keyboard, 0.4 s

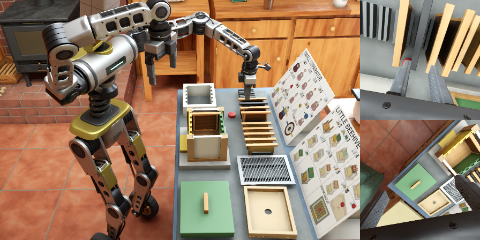R -74 570 984, 0 100 0, 51 0 86, 110. L 274 912 1346, -1 100 0, -1 0 -100, 30. Base. Camera 1877, -2 61 79, 100 4 0

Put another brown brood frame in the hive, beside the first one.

L> d48 f19 w39
